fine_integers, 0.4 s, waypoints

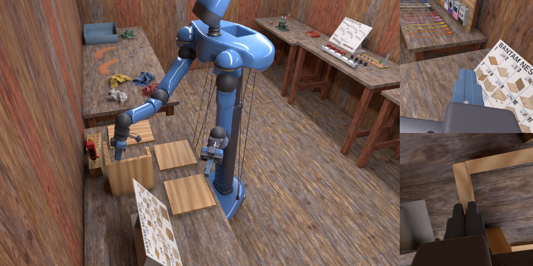R 679 136 275, 26 -5 -96, -20 -98 0, 6. L 396 559 386, 67 69 -27, 72 -70 0, 0. Base. Camera 903 1348 1300, -41 -69 -60, -87 50 2
67919,13590,27529,30743,-3182,4113,607,39602,55889,38628,-20127,-8495,-15298,0,0,0,0

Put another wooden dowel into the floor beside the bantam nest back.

67939,13612,26651,30727,-3173,4044,0,39724,55919,38571,-20153,-8499,-15268,0,4,-10,-2
